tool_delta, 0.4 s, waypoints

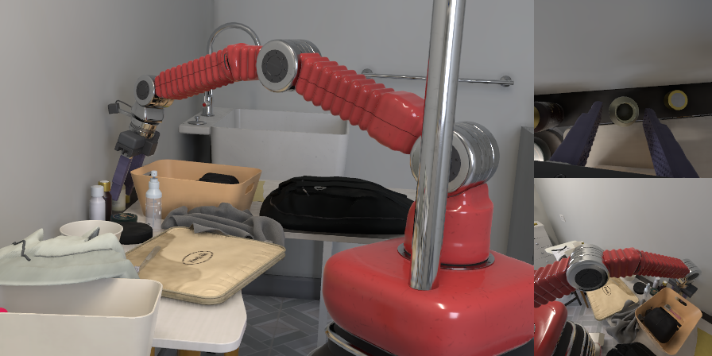R -345 452 1838, -32 94 11, 32 0 95, 54. Camera 498, 1 21 98, 100 -4 0

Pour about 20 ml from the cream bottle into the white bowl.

R500500500500500500476
